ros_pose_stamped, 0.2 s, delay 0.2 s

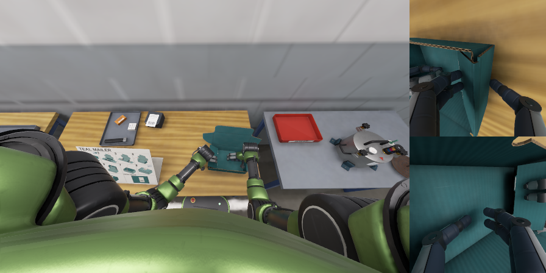R 428 -139 28, 1 58 -81, 0 81 58, 21, tips 0 -19 145, 12 18 147, -12 18 147. L 395 5 52, 16 -42 -89, 7 91 -42, 46, tips 0 30 145, 12 -35 146, -12 -32 146. Base. Camera 92 8 983, 46 6 -89, 12 -99 0
right_pose: {position: {x: 0.4275, y: -0.1388, z: 0.0281}, orientation: {x: 0.001, y: 0.952, z: 0.306, w: 0.004}}
right_gripper: {position: 0.0206}
right_thumb: {thumb_x: 0.0000, thumb_y: -0.0195, thumb_z: 0.1448}
right_index: {index_x: 0.0115, index_y: 0.0183, index_z: 0.1465}
right_middle: {middle_x: -0.0115, middle_y: 0.0182, middle_z: 0.1467}
left_pose: {position: {x: 0.3951, y: 0.0051, z: 0.0518}, orientation: {x: 0.015, y: 0.972, z: -0.217, w: 0.086}}
left_gripper: {position: 0.0463}
left_thumb: {thumb_x: 0.0000, thumb_y: 0.0298, thumb_z: 0.1445}
left_index: {index_x: 0.0115, index_y: -0.0351, index_z: 0.1464}
left_middle: {middle_x: -0.0115, middle_y: -0.0320, middle_z: 0.1464}
base: {forward: 0.0000, left: 0.0000, turn_left: 0.000}

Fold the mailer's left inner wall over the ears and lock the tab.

right_pose: {position: {x: 0.4234, y: -0.1365, z: 0.0180}, orientation: {x: 0.002, y: 0.951, z: 0.309, w: -0.001}}
right_gripper: {position: 0.0464}
right_thumb: {thumb_x: 0.0000, thumb_y: -0.0455, thumb_z: 0.1498}
right_index: {index_x: 0.0115, index_y: 0.0176, index_z: 0.1465}
right_middle: {middle_x: -0.0115, middle_y: 0.0185, middle_z: 0.1468}
left_pose: {position: {x: 0.3950, y: 0.0089, z: 0.0436}, orientation: {x: 0.013, y: 0.983, z: -0.163, w: 0.088}}
left_gripper: {position: 0.0339}
left_thumb: {thumb_x: 0.0000, thumb_y: 0.0229, thumb_z: 0.1444}
left_index: {index_x: 0.0115, index_y: -0.0291, index_z: 0.1463}
left_middle: {middle_x: -0.0115, middle_y: -0.0259, middle_z: 0.1463}
base: {forward: 0.0000, left: -0.0001, turn_left: 0.000}
